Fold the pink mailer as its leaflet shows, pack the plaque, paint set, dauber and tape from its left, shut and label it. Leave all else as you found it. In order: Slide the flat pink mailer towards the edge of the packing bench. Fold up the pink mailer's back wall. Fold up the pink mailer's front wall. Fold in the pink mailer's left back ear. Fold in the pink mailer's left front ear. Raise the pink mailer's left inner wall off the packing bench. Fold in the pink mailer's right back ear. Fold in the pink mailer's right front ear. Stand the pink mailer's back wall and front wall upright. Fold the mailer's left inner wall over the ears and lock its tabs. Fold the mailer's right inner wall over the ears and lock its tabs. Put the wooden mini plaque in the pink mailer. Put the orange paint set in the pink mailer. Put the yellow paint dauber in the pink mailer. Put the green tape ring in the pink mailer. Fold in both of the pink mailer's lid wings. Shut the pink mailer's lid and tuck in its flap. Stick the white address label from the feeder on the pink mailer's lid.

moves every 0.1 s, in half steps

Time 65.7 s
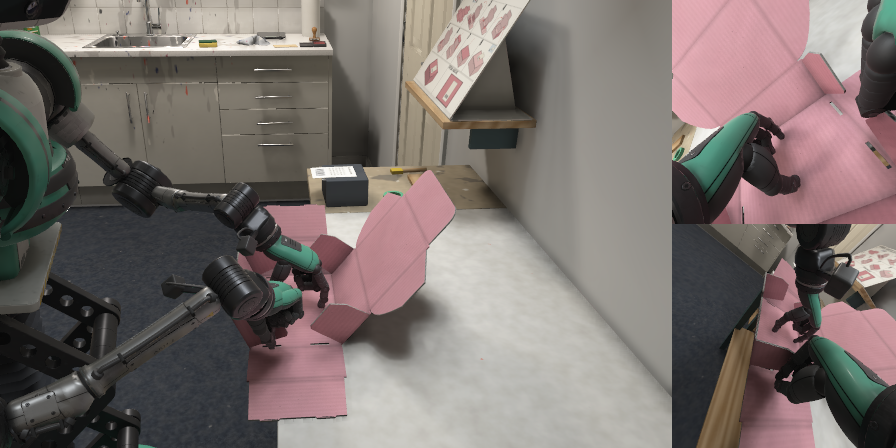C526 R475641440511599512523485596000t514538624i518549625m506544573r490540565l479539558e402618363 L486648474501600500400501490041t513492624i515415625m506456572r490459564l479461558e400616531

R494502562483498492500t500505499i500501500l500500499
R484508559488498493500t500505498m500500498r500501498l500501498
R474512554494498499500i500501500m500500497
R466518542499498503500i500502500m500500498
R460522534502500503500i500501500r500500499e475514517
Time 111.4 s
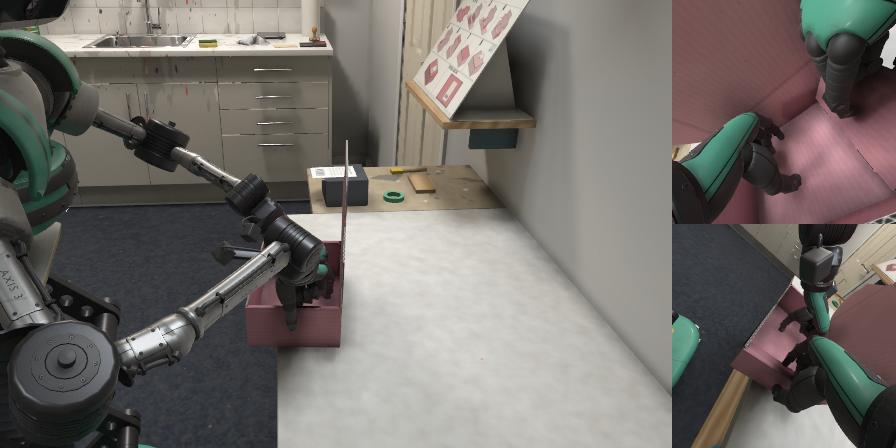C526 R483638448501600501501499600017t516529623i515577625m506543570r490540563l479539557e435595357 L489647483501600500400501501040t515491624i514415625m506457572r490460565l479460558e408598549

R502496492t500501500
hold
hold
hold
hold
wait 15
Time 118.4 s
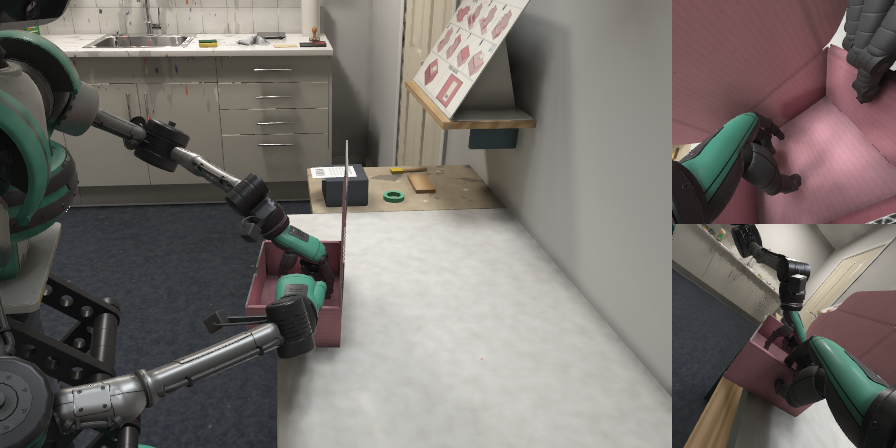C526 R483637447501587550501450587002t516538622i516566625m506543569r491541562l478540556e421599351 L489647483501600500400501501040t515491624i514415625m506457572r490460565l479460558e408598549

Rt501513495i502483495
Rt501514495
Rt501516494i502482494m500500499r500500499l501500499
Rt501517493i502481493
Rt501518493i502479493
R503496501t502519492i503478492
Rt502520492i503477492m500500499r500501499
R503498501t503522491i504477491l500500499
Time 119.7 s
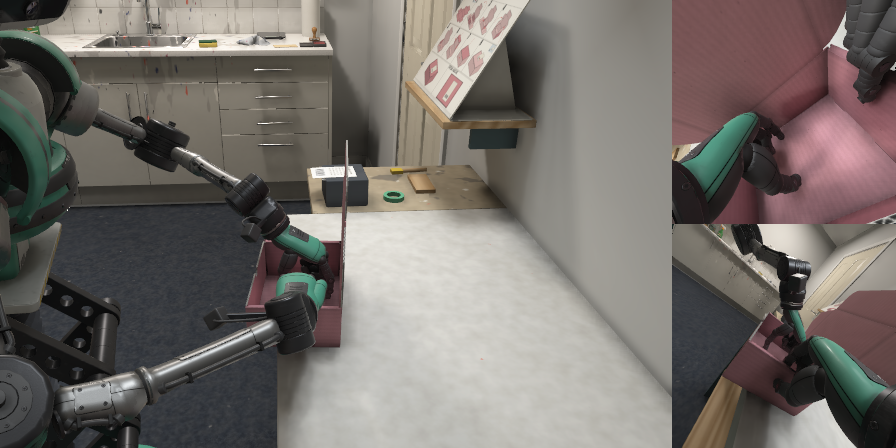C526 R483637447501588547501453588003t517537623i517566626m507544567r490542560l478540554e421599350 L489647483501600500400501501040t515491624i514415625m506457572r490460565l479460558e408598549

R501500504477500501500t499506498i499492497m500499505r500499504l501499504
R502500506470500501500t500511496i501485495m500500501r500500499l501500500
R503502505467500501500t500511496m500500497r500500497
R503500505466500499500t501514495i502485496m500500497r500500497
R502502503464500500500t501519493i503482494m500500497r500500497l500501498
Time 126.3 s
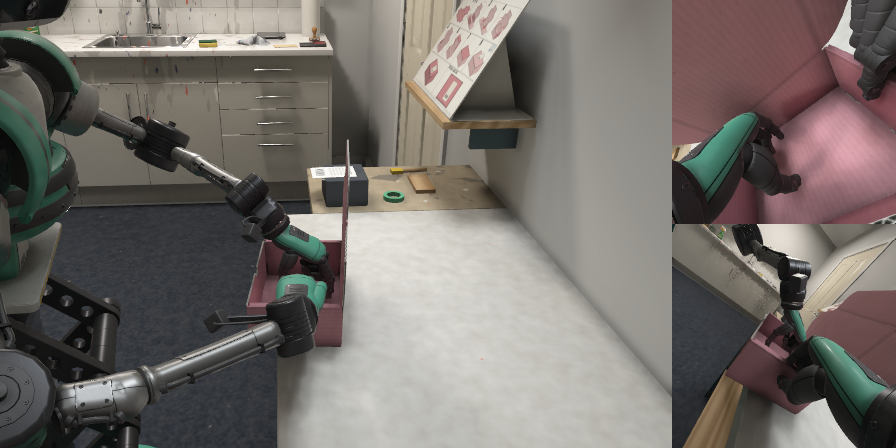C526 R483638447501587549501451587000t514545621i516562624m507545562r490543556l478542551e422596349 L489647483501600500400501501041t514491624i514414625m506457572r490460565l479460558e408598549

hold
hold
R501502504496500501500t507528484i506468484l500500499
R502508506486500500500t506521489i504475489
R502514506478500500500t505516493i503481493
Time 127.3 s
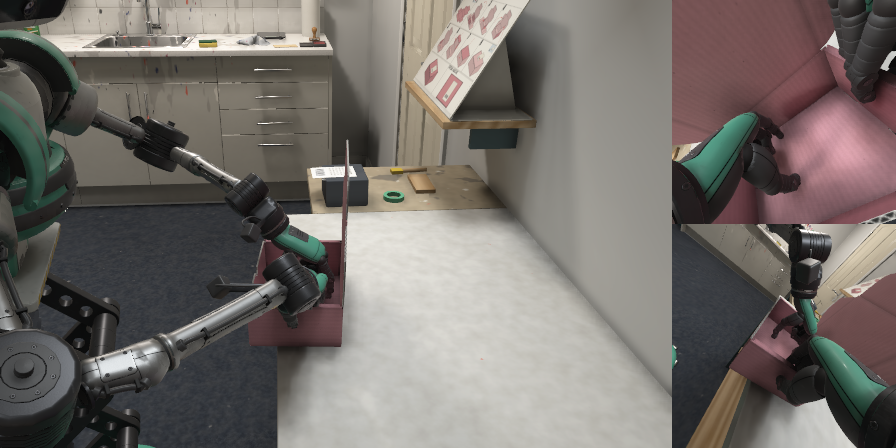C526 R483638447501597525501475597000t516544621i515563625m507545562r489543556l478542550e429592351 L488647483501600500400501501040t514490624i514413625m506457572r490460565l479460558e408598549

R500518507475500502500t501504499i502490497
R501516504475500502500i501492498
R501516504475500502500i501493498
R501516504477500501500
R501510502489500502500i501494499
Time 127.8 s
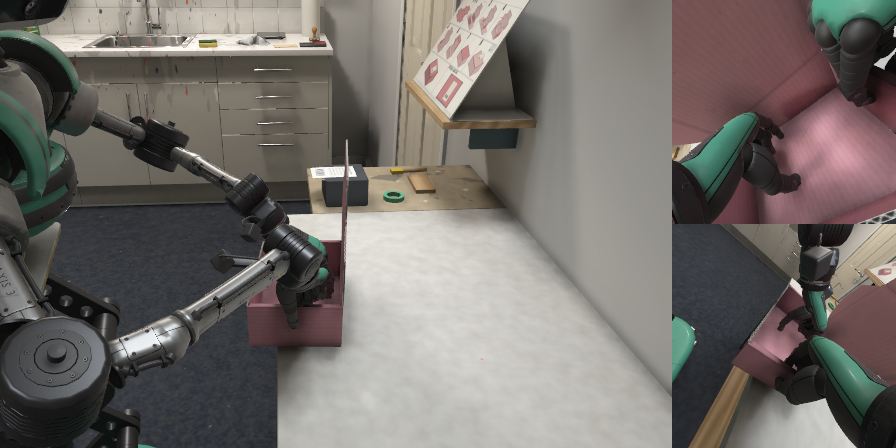C526 R483639448502600504501496600000t516541622i516561624m507545561r489543556l478542550e435592355 L488647483501600500400501501041t514490624i514413625m506457572r490460565l479460558e408598549

R499504498501500502500
R501502497506500501500i500495499
Rt501508497i501494498
hold
R500502500501500502500
hold
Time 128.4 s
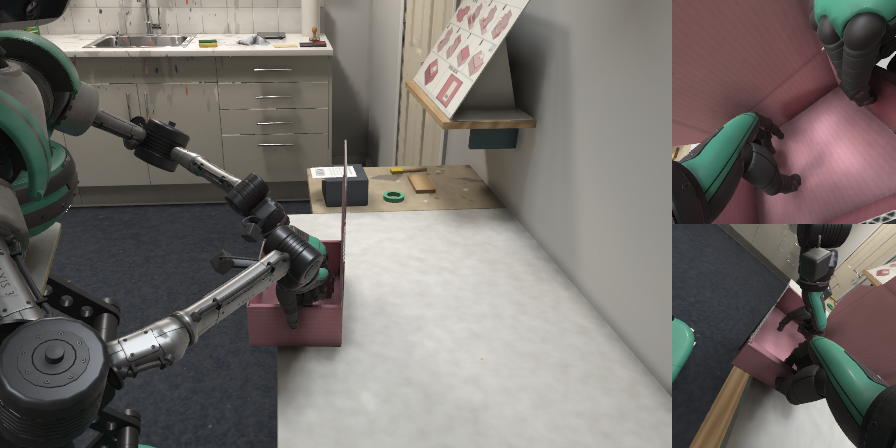C526 R483639447501600506502493600000t516541622i516561624m507545562r489543556l478542550e434592354 L489647483501600500400501501041t514491624i514414625m506457572r490460565l479460558e408598549

hold
L492496503i501499500l500500501
R504502502 L491482508t501504500i501497500m500500501
R519504514500498500500 L511480519500498500500t501506500i501496500r500500501l500501501
R537504526500496500500 L532488529500496500500t500507500i500494500m500500502l500501501
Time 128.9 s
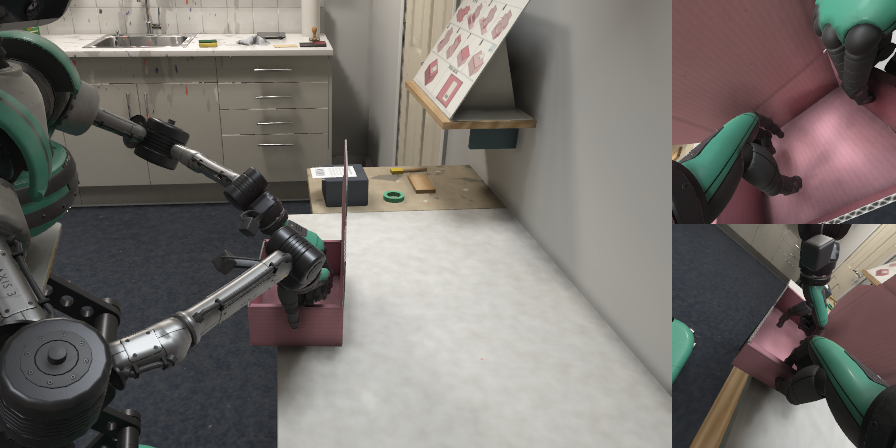C526 R484639447500600507502493600000t516541622i516561624m507545562r489543556l478542550e435592355 L488645484500600500400500501045t515494624i515412625m506457573r490460565l479460559e407597550

R548504535500494500500 L542498534500494500500i500495500
R552504535500494500500 L545500535500494500500
R552504535500494500500 L544502533500494500500
R550504534500494500500 L544500533500496500500
R550504534500494500500 L544500533500494500500
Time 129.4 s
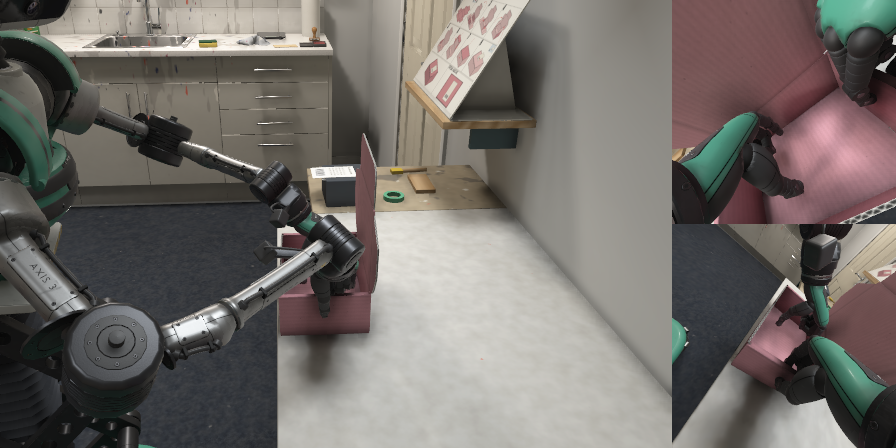C526 R497638457500600507496493600000t516541622i516561624m507545562r489543556l478542550e444596369 L499645494500600500400500496053t515500624i515406625m506457575r491460566l479461559e410595549

R550504534500494500500 L545500535500494500500
R550504534500496500500 L545502535500494500500e516486492
R546504532500496500500t501507498i500496499 L539496532502494499500t500499500i500501500
R531504520t500502500i500499500 L519474521t500494501i500506501m500500499r500500499
R513500508499498498500t500499500i500501500 L497452509t500497500i500503500m500500499r499500500
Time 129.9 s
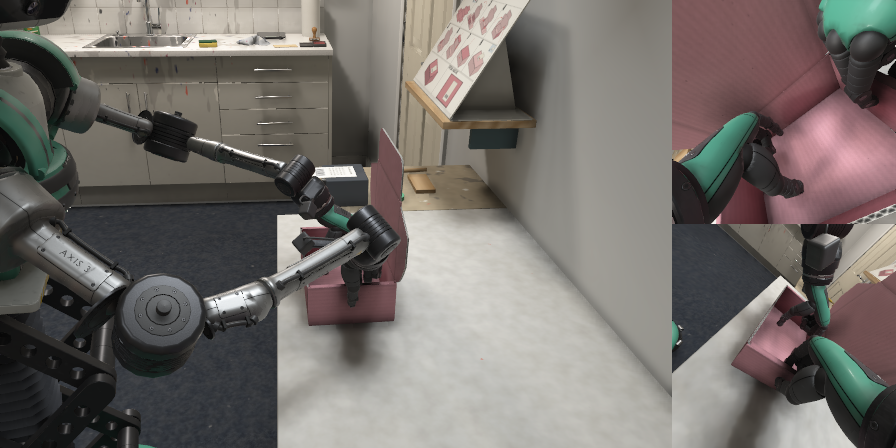C526 R508638464499600507492493599000t516541623i516561624m507545562r489543556l478542550e451595383 L509643501500600500400500491051t515499624i515408625m506457574r491460566l479461559e414592547

R501476502t500499500i500501500e507486496 L486436505
R500450500t500501500i500499500 L487436506t500496500i500504500m500500499r500499499l500499499
R501432502t500500499i500499500 L492434510t500497500i500504500m500500501r500500501l500499500
R500436500500504500500t500498500i500501500 L493438512t500496500i500505500m500500501
R501456502501522502500t500486500i500510500m500499503r500499502l501499502 L494446523t500497500i500504500r500500501l500500501
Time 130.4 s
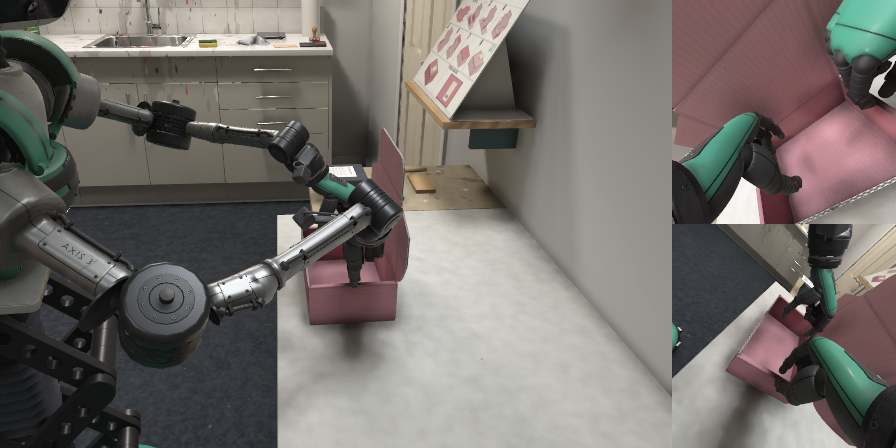C526 R508627464500600507492493599000t516539622i516562625m507545562r489543556l478542550e453591381 L506627503501600501400501491043t515493625i515414625m506457574r490460566l478460559e413587552

R500482500499542503500t499491501i499505500m500499504r500499504l500499503 L493460539t500497500i500505500
R498498501499552503500t499487501i499508500m500499506r500498507l501498506 L491480554t500497500i500504500e479484533
R498498504498556501500m500500506l500499503 L489498563t500497500i500504500
R498496504498556501500t500490501i500508501m500500506r500500504 L490506564t500497500
R499496503498556501500t500495501i500503501m500500505r500500502l500500502 L493506561t500497500
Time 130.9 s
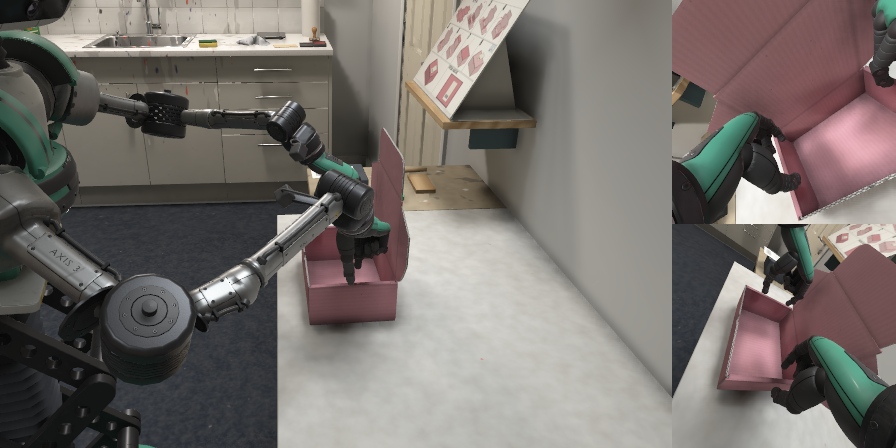C526 R508625465501600505530495595019t515525624i515572625m507544569r490541563l478540556e450592375 L504622515500600501400500491036t515490625i515419625m506457574r490460566l478461560e408584560

R498498501498554501500t500494500i500504500r500500502 L494504541t500501500i500501500
R499498503498554501500t500497500i500501500m500500502 Lt501496500i501506500m500500499r500500499l501500499
R499498503498556501500t500497500r500500502l501500502 Lt500499500i500501500m500499500r500500499l501500500
R499498503498556501500t500497500i500501500 Lt500497500i500502500m500500499
R498496504498556501500r500499501e504504517 Lt500499500i499497500m500500501r500500501
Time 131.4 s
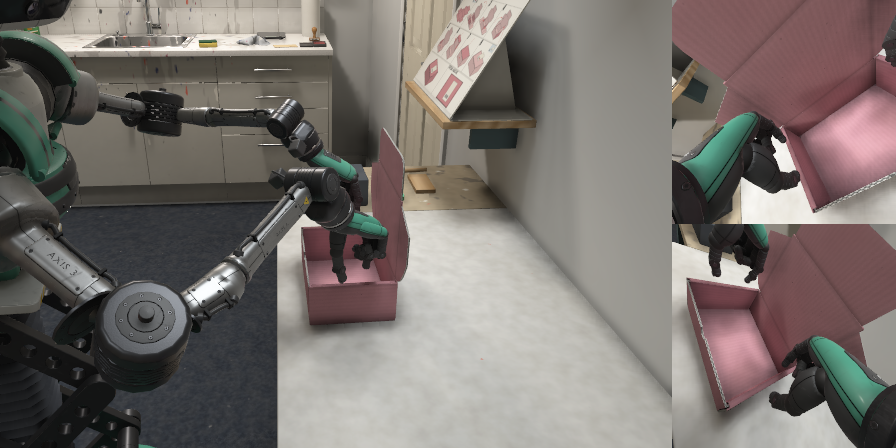C526 R508624465501600503575497566028t515517624i515577626m507544574r490541566l478540558e449594375 L503623522500600501400500491032t515486625i515423626m506456574r490460566l479461559e405584562

R499496503498554501500i500502500l500499501 Li500498500
R499496503498554501500
R497500502498556501500t501498500i500502500
R499498503498556501500l501500500
R499498503497552502500
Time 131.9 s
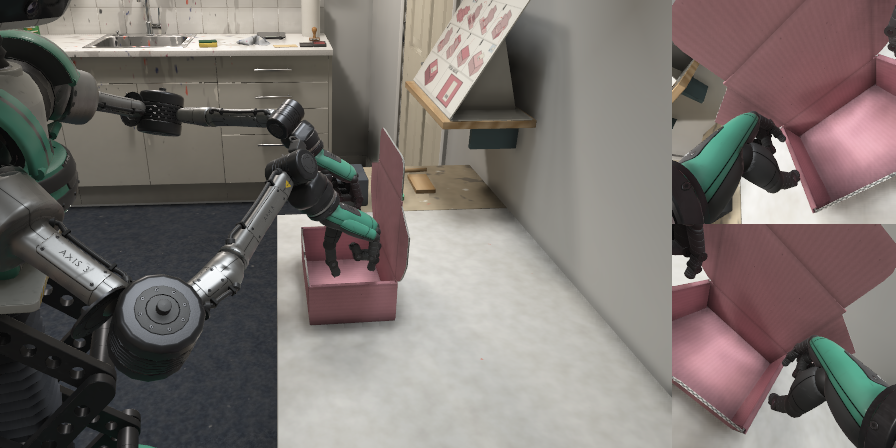C526 R508624466501600501597498523032t515515624i515579625m507544574r490540566l478539559e450596382 L503623522500600501400500491032t515486625i515421626m506456575r490460567l479461560e405584562

R498498501497534502500t500499500
hold
hold
hold
hold
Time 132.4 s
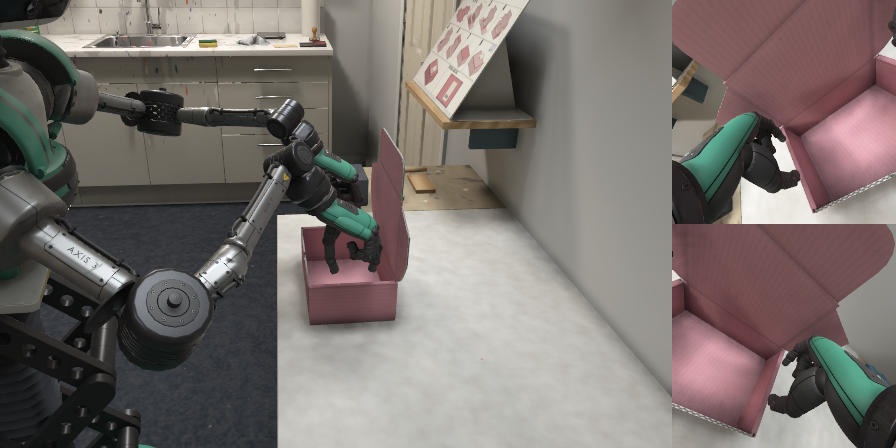C526 R508623466500600500600500509033t515514624i515579625m507544574r490540566l479539559e451597386 L503623522500600501400500491032t515486625i515421626m506456575r490460567l479461560e405584562

hold
R498500501
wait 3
R497514499500498500500 L494512499498498501500
R498528497500496500500 L489526498498496501500
R498532497500496500500 L490530500
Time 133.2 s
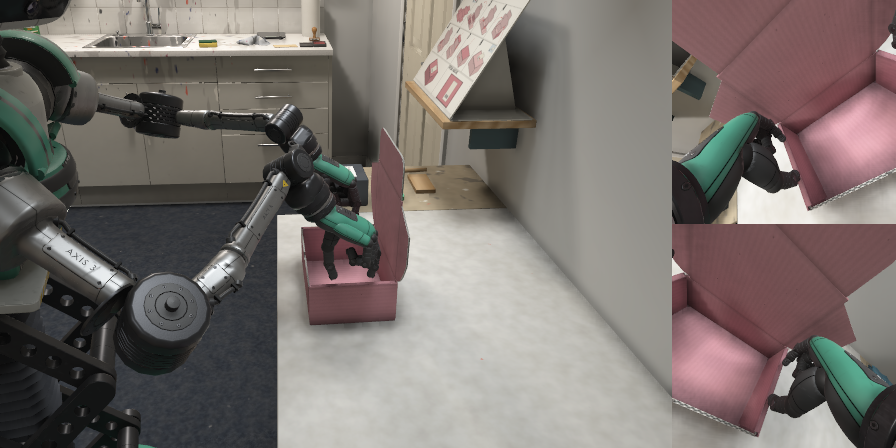C526 R508627465500600500599500510033t515514624i515579625m507544574r490540566l479539559e450598386 L502626521500600500401500490032t515486625i515421626m506456575r490460567l479461560e404585562

R499524498 L496524501
R500520500 L498520501
R499522498 L500520500
R499524498 L500520500
Rt500500501 L501522502501500502500
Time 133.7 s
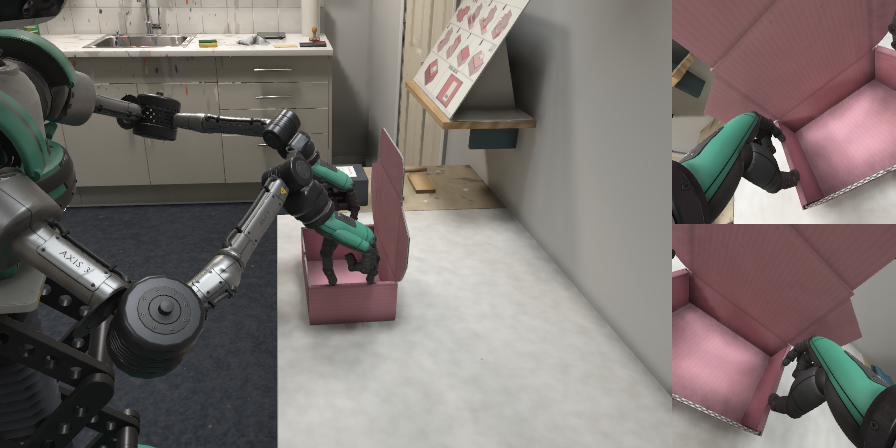C526 R507629466501600501599499511032t515515624i515580625m507544574r490540566l479539559e449598385 L502628521501600500401501489032t515485624i515420625m506456575r490460567l479461560e404586562

L501520502t500501500
Rt500499501
Ri500499500
R502518496 L499516503t501503500i500498500
R498496482499496498500e498492475 L495490503499506503500i500497500
R493472464499492496500e496484455 L488464508499512503500t501505500i500496500
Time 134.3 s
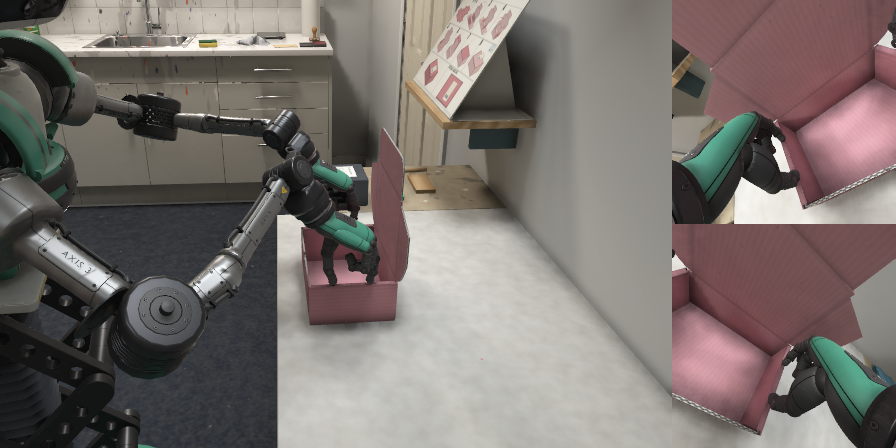C526 R507629465500600500599500512031t516515625i515580625m507544574r490540566l479539559e450598384 L501628521500600500400500491034t515487624i515419625m506456575r490460567l479461560e403586562

R486462440500486493500t499498500e484480426 L483448511500520500500t500506500i500495500
R476468422503482493500e469476408 L473452511499526498500t500503500i500498500
R472480413503478493500t500500499 L469462511500530500500t499506500i500494500
R473482414503478493500t500501500 L473468514500528500500
R476484415501478494500 L485480510500518500500t500504500
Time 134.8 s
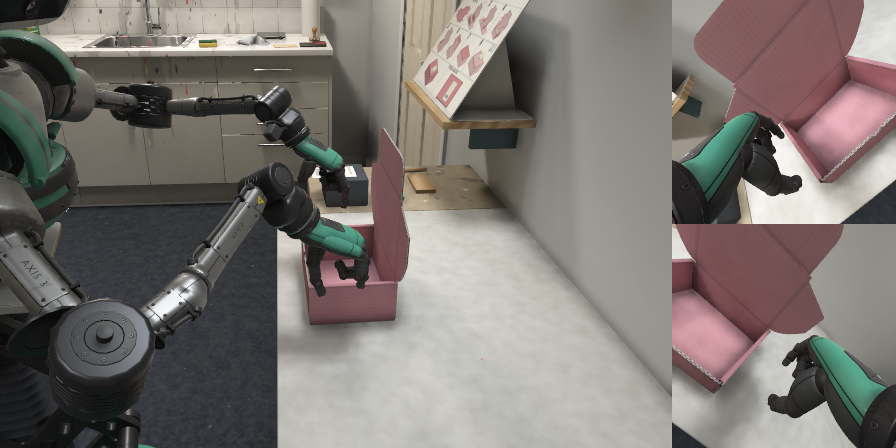C526 R502622446506600502596494527033t515514624i515579625m507544574r490540566l479539559e441591361 L495617524500600501401500512045t515494624i515412625m506456575r490460567l479461560e398581568

R479486420501480494500
R486492447
R493496478500496500500
hold
hold
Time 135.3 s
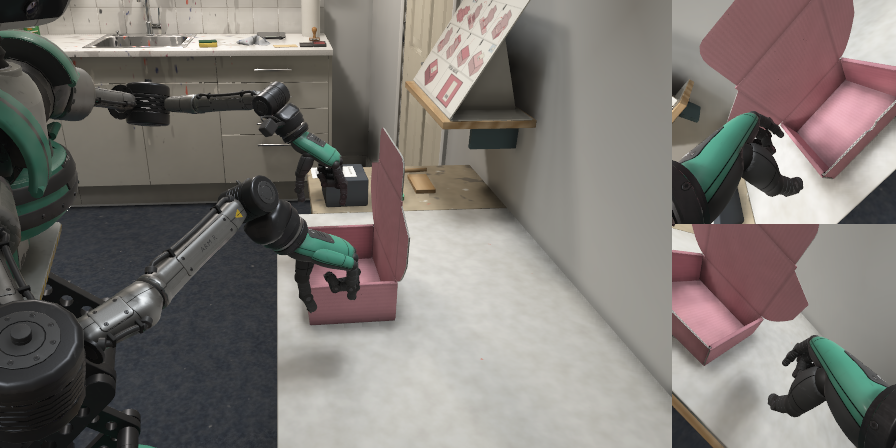C526 R499620435508600503593491536032t515515625i515579625m507544574r490540566l479539559e433583348 L495616525500600501401500515047t515496624i515411625m506456575r490460567l479461560e397581569

R501500502500500500500
L499500498
hold
hold
hold
L499500498
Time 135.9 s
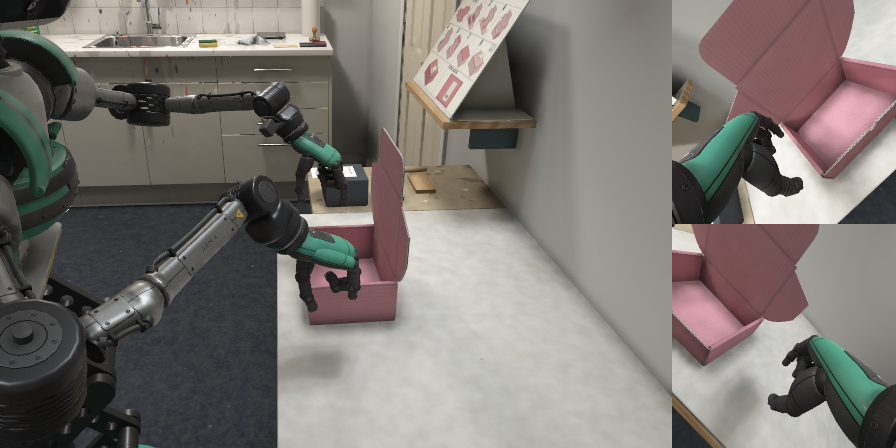C526 R499620435508600503593491536032t515515625i515579625m507544574r490540566l479539559e433583348 L495616525500600500401500515047t515496624i515411625m506456575r490460567l479461560e397581569

L499500498 B499503498
B498508493
B497514487
B497520482
B496527477
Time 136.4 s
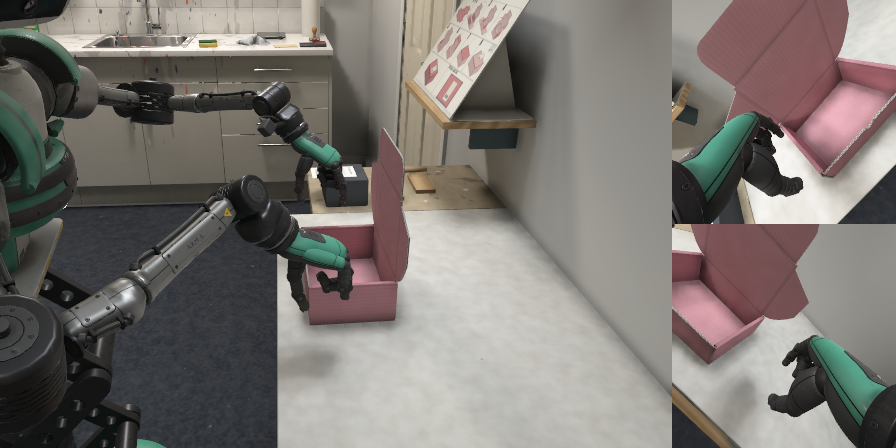C526 R496620435508600503594491533032t515515625i515579625m507544574r490540566l479539559e427583351 L495616525500600501402500518047t515496624i515411625m506456575r490460567l479461560e398581573

B495532472
B494537467
B493542463
R498500501 B492547458
B492551455
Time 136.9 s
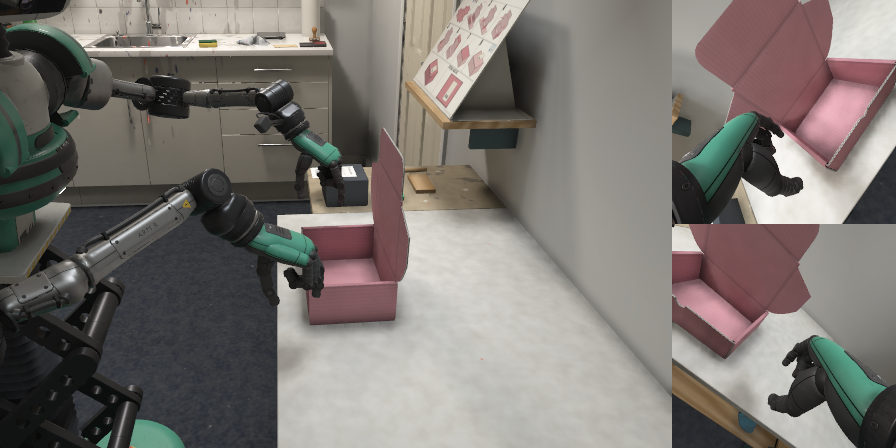C526 R483620438509600502598491519032t515515625i515579625m507544574r490540566l479539559e406583363 L494616527500600501405500532047t515496624i515411625m506456575r490460567l479461560e404581586

B492555452
B492557450
B491560447
B491562446
B491563444
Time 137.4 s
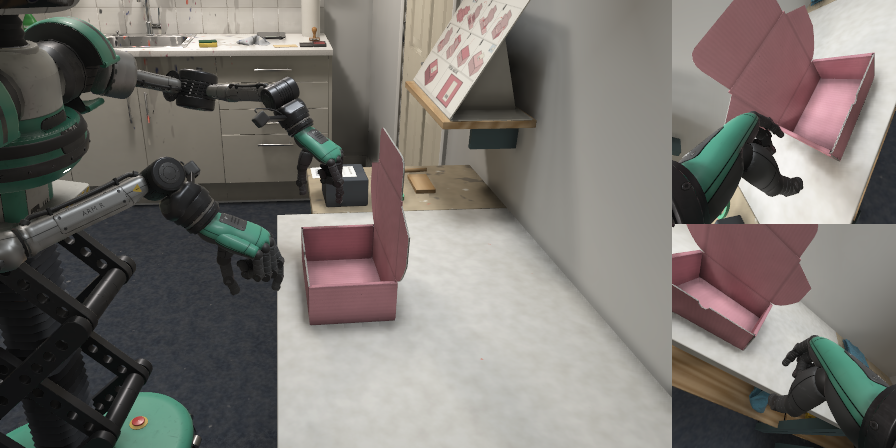C526 R467620446509600500600491501032t515515625i515579625m507544574r490540566l479539559e378583385 L494616531501600500413500549047t515496624i515411625m506456575r490460567l479461560e416581605

L499500503 B491563444
B491563444
B491563445
B491561446
B491559448
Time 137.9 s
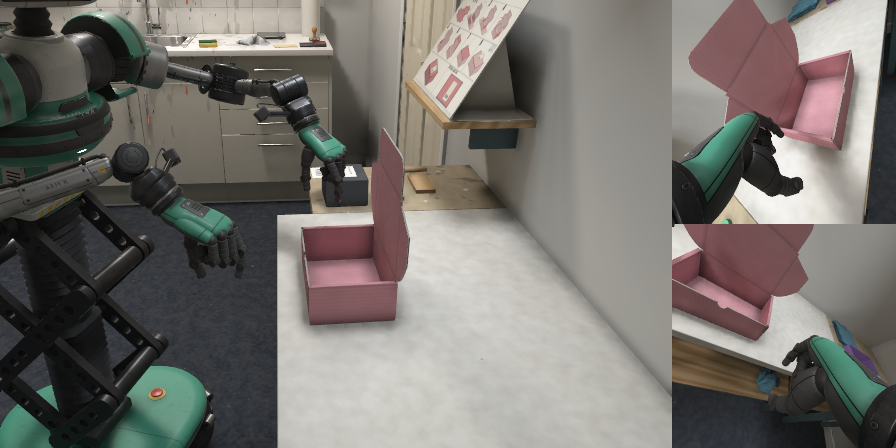C526 R452620456509600498598491482032t515515625i515579625m507544574r490540566l479539559e352583414 L495616535501600500424500565047t515496624i515411625m506456575r490460567l479461560e433581622

B492557450
B492554453
B492550456
B493546460
B494542463
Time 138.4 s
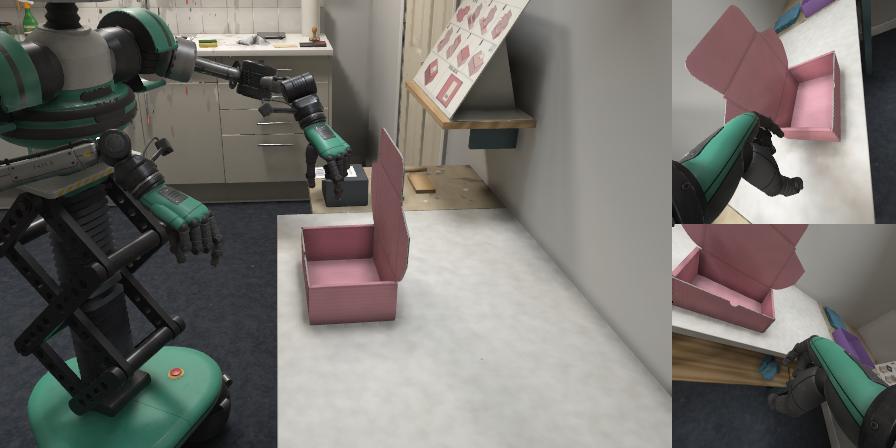C526 R441620467509600497594491467032t515515625i515579625m507544574r490540566l479539559e336583442 L496616538501600500435500576047t515496624i515411625m506456575r490460567l479461560e450581634

B494536468
B494530473
B496525478
B497520483
B498513488
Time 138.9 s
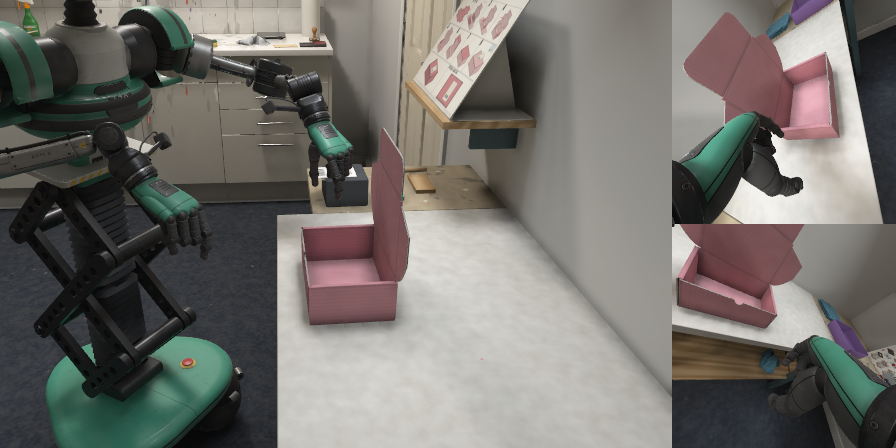C526 R437620473508600496591491459032t515515625i515579625m507544574r490540566l479539559e329583458 L497616539501600500442500581047t515496624i515411625m506456575r490460567l479461560e460581640

B498507494
R498500497
hold
hold
hold
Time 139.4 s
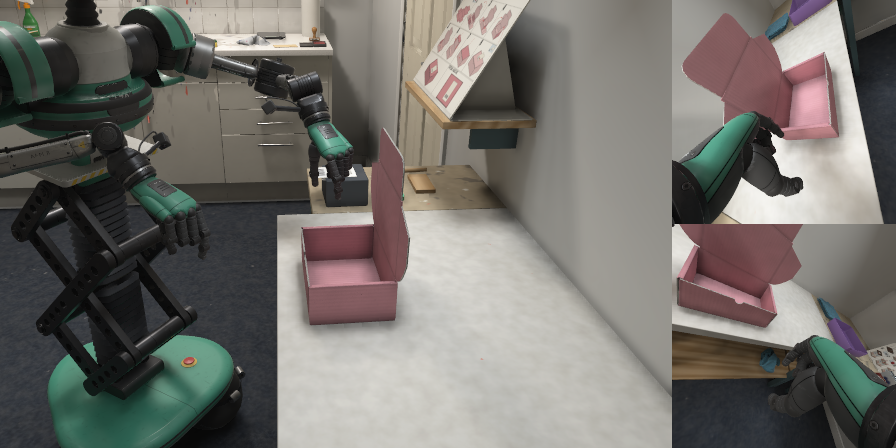C526 R436620473508600496590491458032t515515625i515579625m507544574r490540566l479539559e328583460 L497616539501600500442500582047t515496624i515411625m506456575r490460567l479461560e461581640

hold
hold
hold
hold
R500502500 L500498500
R500506500e501514502 Le503504501
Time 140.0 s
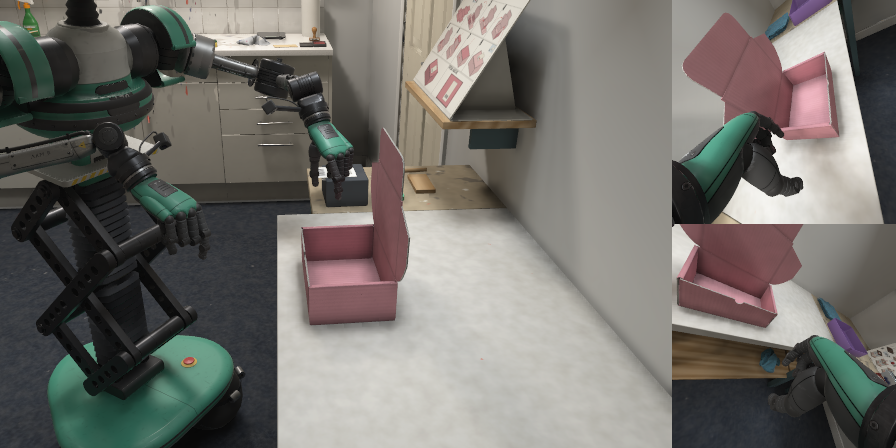C526 R436620473508600496590491458032t515515625i515579625m507544574r490540566l479539559e328583460 L497616539501600500442500581047t515496624i515411625m506456575r490460567l479461560e461581640

R500514500e502526503 L500496500e504510499
R500522500e501534502 Le507516500
R500526500e503538501 Le509518499
R500532500e503544501 Le512524499
R500536500e504548499 L500496500e513528498
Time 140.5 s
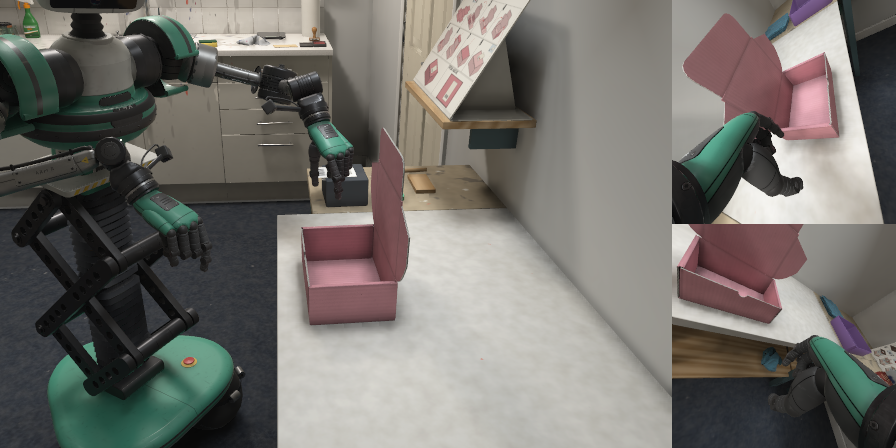C526 R436626473508600496590491458032t515515625i515579625m507544574r490540566l479539559e328592461 L497616539501600500442500582047t515496624i515411625m506456575r490460567l479461560e463585640

R500538500e503550498 Le515530497
R500542500501500502500e505552497 Le515534494
R500544500e505552497 Le517534493
R500544500e504552495 L500496500e519534492
R500544500e502554496 Le519536492
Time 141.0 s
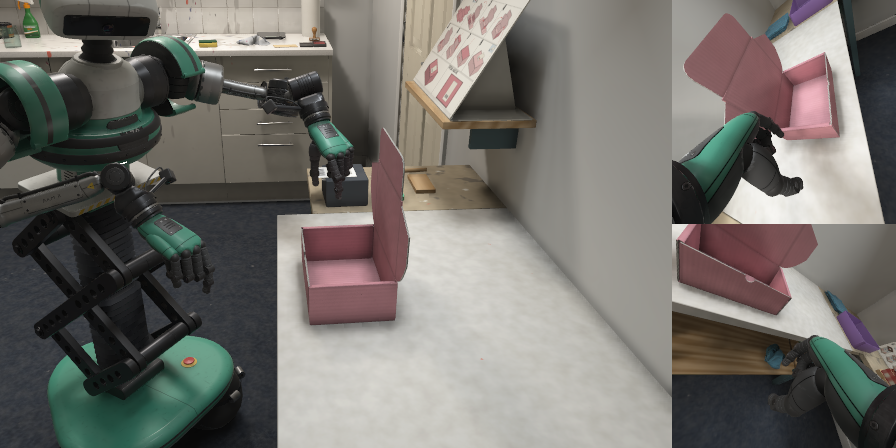C526 R436637473507600497590492458032t515515625i515579625m507544574r490540566l479539559e329605460 L497616539501600500442500581047t515496624i515411625m506456575r490460567l479461560e467593639

R500542500e502552496 Le519536489
R500538500e504550495 L500498500e519534489
R498534501e504548495 Le519532489
R498530501e502544496 L500500500e517528489
R500524500e503536498 Le513522491
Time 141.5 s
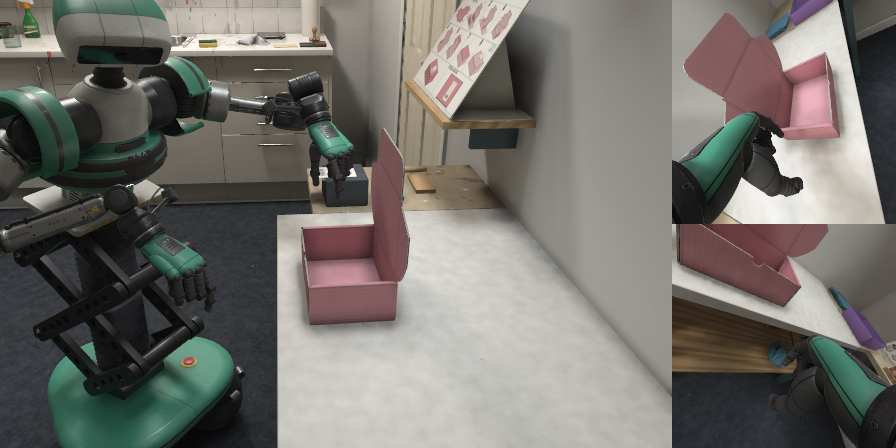C526 R436648473507600497590492458032t515515625i515579625m507544574r490540566l479539559e330617459 L497616539501600500442500581047t515496624i515411625m506456575r490460567l479461560e471602636

R500518500499500498500e502530499 L500500500e510518493
R499512503e501524502 L500502500e508514494
R499506503e501518502
R500502500e502510503
hold
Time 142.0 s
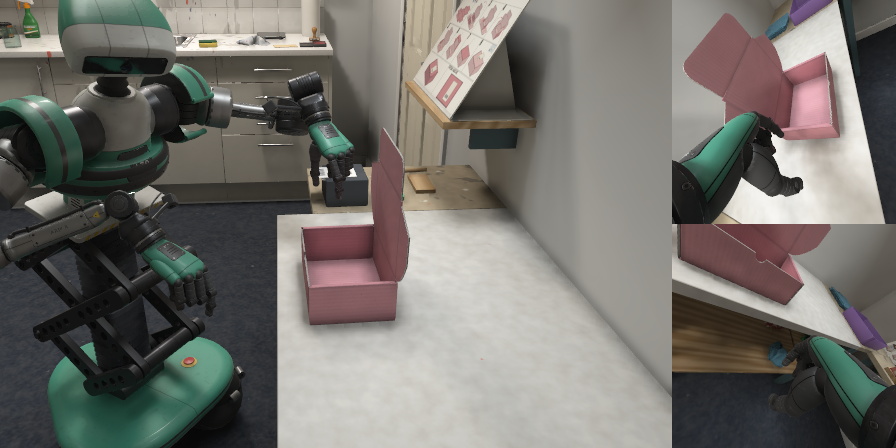C526 R436650473508600496590491458032t515515625i515579625m507544574r490540566l479539559e330623459 L497616539501600500442500582047t515496624i515411625m506456575r490460567l479461560e473605635

hold
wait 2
Li500499500
Lt500503500i502495500m500500509
Lt500509500i505490500m499490530
Lt500514499i506486499m499462546
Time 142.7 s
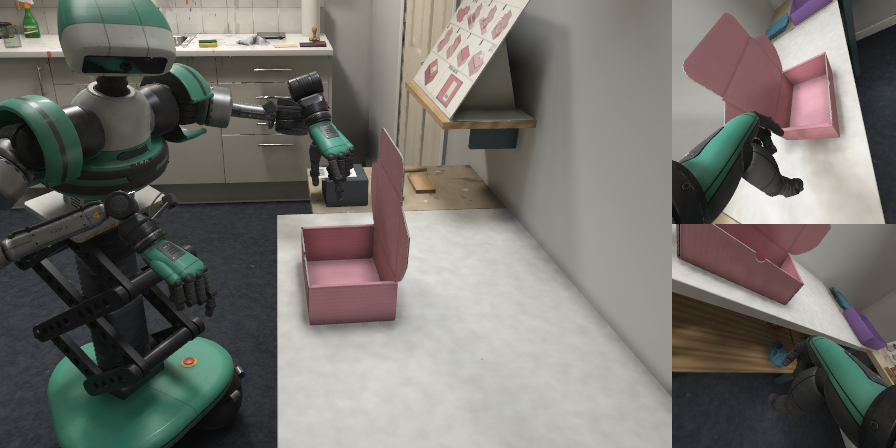C526 R436650473508600496590491458032t515515625i515579625m507544574r490540566l479539559e330623459 L497616539501600500442500582053t515499624i517406626m506456586r490460567l479461560e473605635

Lt500513499i506491500m500446541
Li505494499m501455521
Lm501472503
Lm501485499
hold
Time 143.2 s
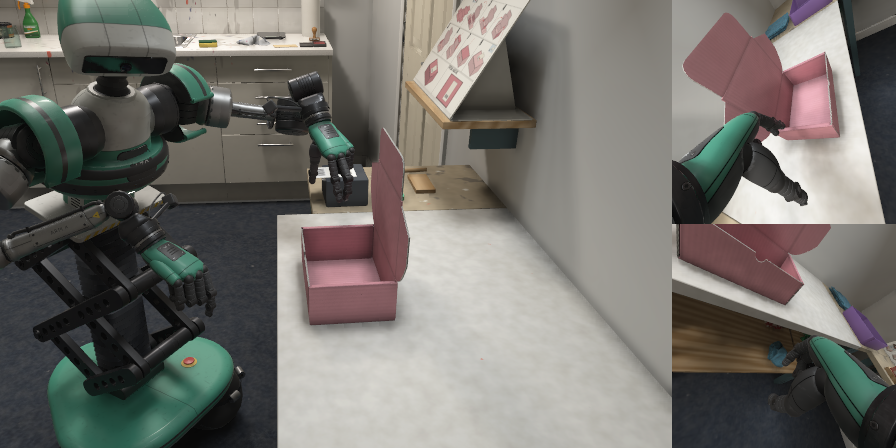C526 R436650473508600496590491458032t515515625i515579625m507544574r490540566l479539559e330623459 L497616539501600500442500582096t515512623i524397625m506400626r490460567l479461560e473605635

hold
hold
L508504543500496500500t500491501i500504500m500505499
L519510586502490499500t500486501i500510500m500511499
L534514610502482499500t500492501i500510500m500512500
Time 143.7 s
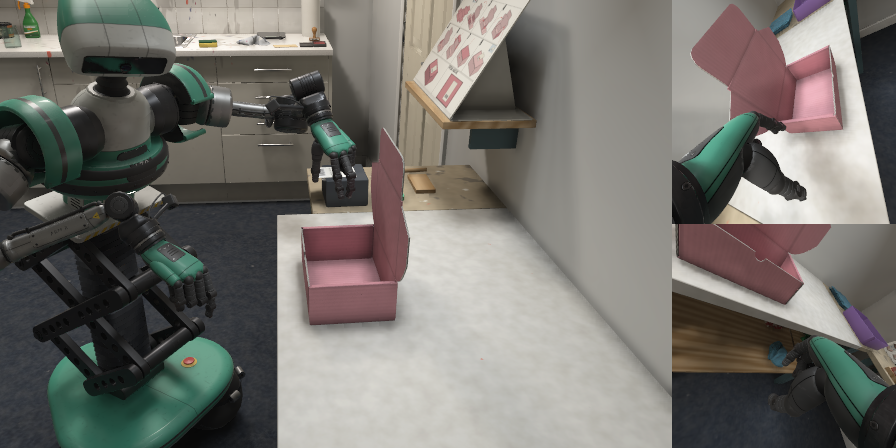C526 R436650473508600497590491458032t515515625i515579625m507544574r490540566l479539559e330623459 L498617544501600500440500580094t515507624i524400626m506396625r490460567l479461560e471605643

L541514607503476501500t500495500m500506501
L552514598504470499500t500497500i500500499m500505501
L559514591506466498500m500501500r500500499
L563514583506462498500t500492501i500502501m500504500r500500498l500500498
L565514579506462498500t500499500i500501500m500500499r500500499l500501500e482484531
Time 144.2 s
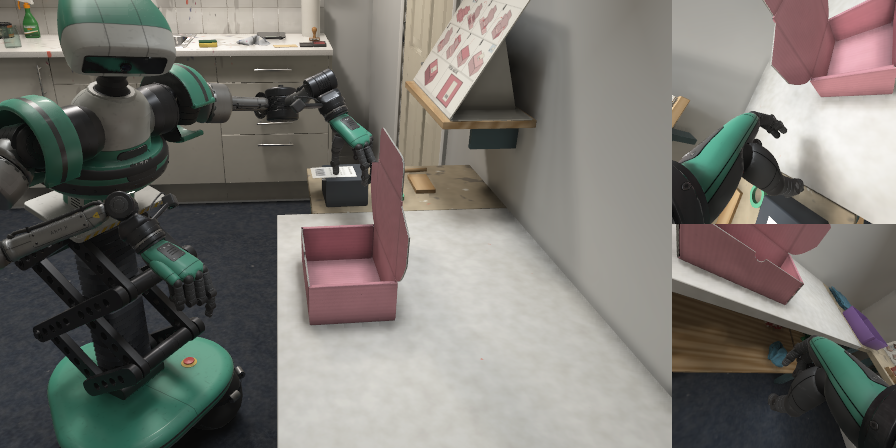C526 R436650473508600496590491458032t515515625i515579625m507544574r490540566l479539559e330623459 L511620570502600503423499563076t515498624i524407625m506407626r490460566l479461560e463602659

L565514574507462496500m500501500
L567514573507462496500i500500499r500500501l500500501
L568518572507460496500m500501500
L571520573505460497500
L572522574505462497500
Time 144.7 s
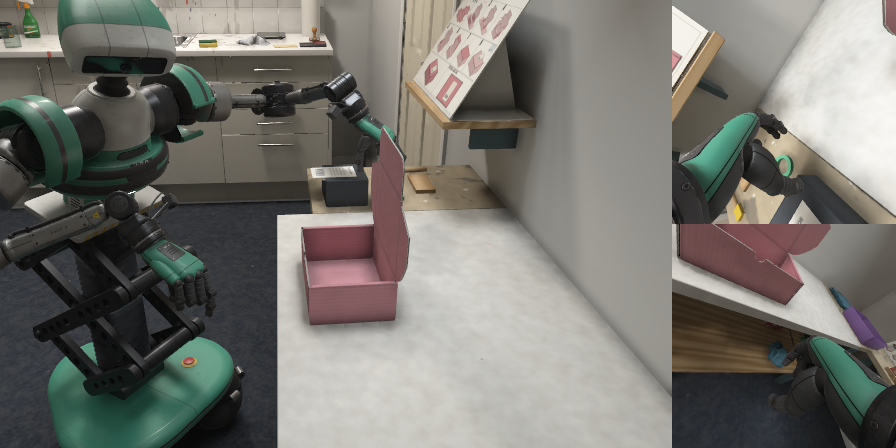C526 R436650473508600496590491458032t515515625i515579625m507544574r490540566l479539559e330623459 L530625591502600509405499530074t515497624i524409625m506408625r490460566l479461560e461601663

L572524577505464497500
L571528580505466497500
L572532582505468497500
L569534581505472497500
L568536582505478497500
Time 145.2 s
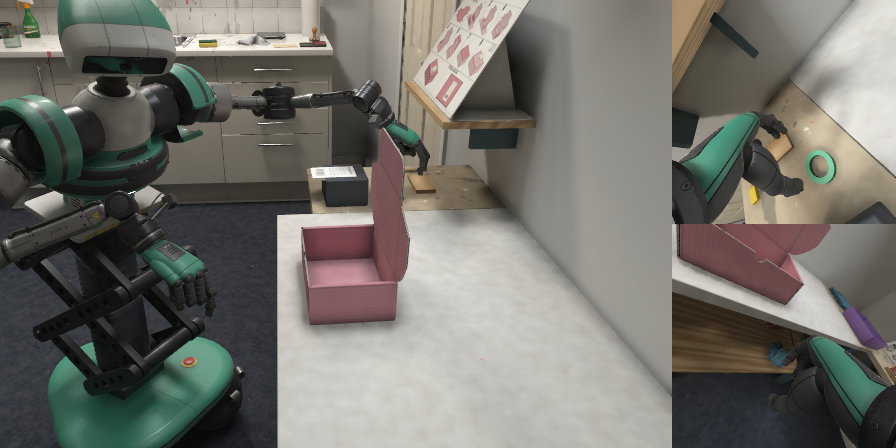C526 R436650473508600496590491458032t515515625i515579625m507544574r490540566l479539559e330623459 L549632612500599512400500501074t515497624i524408625m506409625r490460566l479461560e462603661

L568536582503484498500e506502491
L563534576502490499500e507502488
L543520549e506500491
L517508518
hold
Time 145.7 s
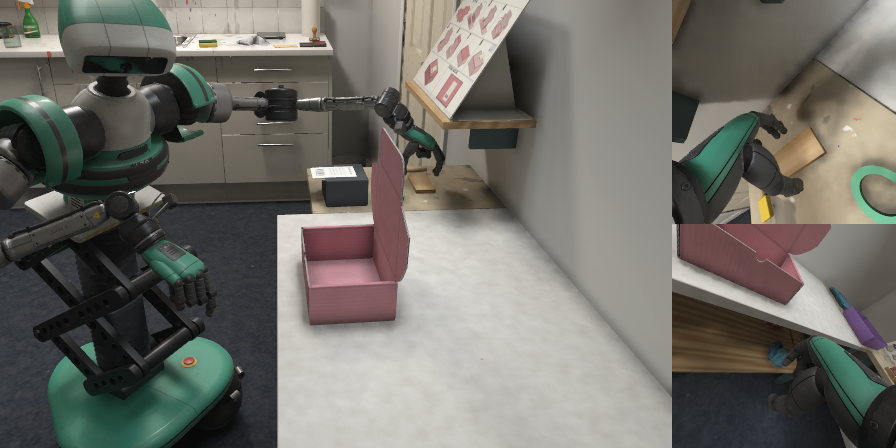C526 R436650473508600496590491458032t515515625i515579625m507544574r490540566l479539559e330623459 L561639627499599514400500493074t515497624i524408625m506409625r490460566l479461560e463603659

hold
hold
hold
L502500499
hold
L502498499
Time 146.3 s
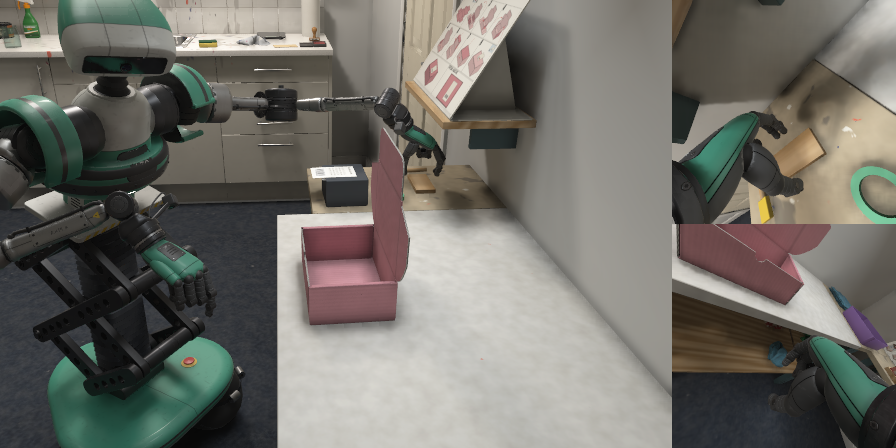C526 R436650473508600496590491458032t515515625i515579625m507544574r490540566l479539559e330623459 L561639626500599514400501493074t515497624i524408625m506409625r490460566l479461560e463603659

hold
hold
hold
L504508499
L507518500
L505528504
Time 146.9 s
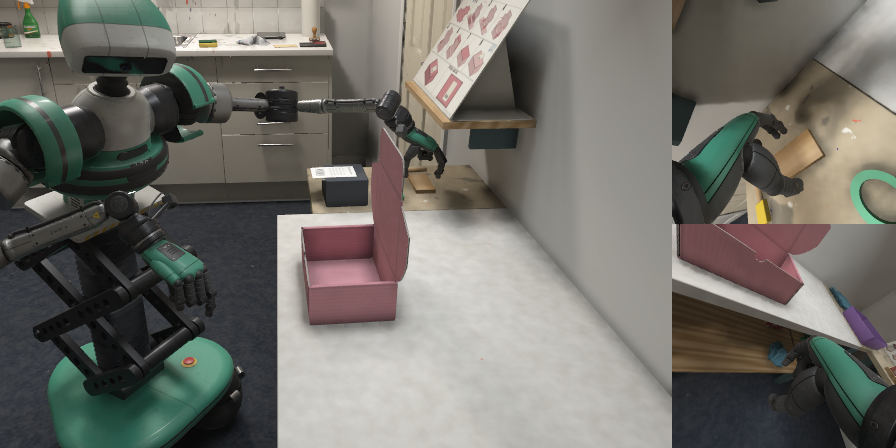C526 R436650473508600496590491458032t515515625i515579625m507544574r490540566l479539559e330623459 L562641626500599514400501493074t515497624i524408625m506409625r490460566l479461560e463604658

L501530512
L498530516
L497530514
L498520508
hold
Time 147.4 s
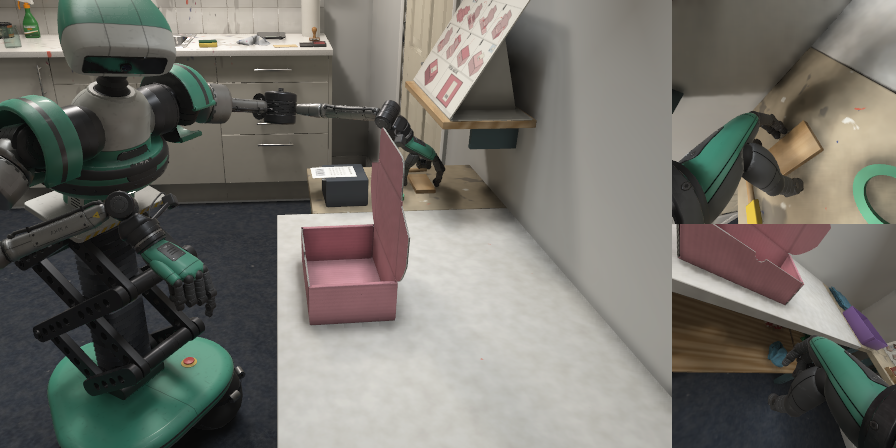C526 R436650473508600496590491458032t515515625i515579625m507544574r490540566l479539559e330623459 L562648629500599514400501493074t515497624i524409625m506409625r490460566l479461560e462605660

hold
Lt500497500i500505500m500503500
Lt500495500i500507500m500505500
Lm500505500
Lt500495500i500507500m500505500
Lt500495500i500506500m500505500
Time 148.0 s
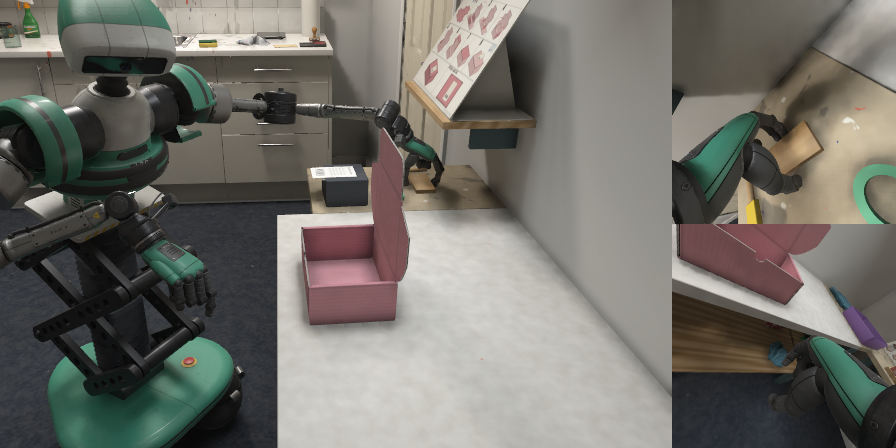C526 R436650473508600496590491458032t515515625i515579625m507544574r490540566l479539559e330623459 L562647629500599514400501493062t515492624i524415625m506415625r490460566l479461560e462605660

Li500506500m500505500
Lt500496500i500506501m500505500
Lt499496500i500506501m500505500
Lt499496500m500505500
Lt500501500i500505500m501500500
